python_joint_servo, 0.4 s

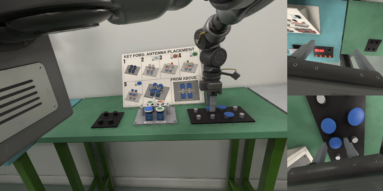R joints 94 42 -124 70 -61 13 22, 583 -449 35, 0 0 -100, -99 -16 0, 47. L joints 134 32 -136 81 -78 38 128, 564 386 345, 0 0 -100, 0 -100 0, 110. Torso joints 782. Base. Camera -61 -374 348, 88 30 -36, 28 -95 -12
right.servo_j([1.639, 0.728, -2.157, 1.227, -1.069, 0.224, 0.385])
right.gripper.move(0.047)
left.servo_j([2.344, 0.567, -2.369, 1.418, -1.369, 0.670, 2.228])
left.gripper.move(0.110)
torso.move(0.782)
base.move(0.000, 0.000, 0.000)

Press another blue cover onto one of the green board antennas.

right.gripper.move(0.024)
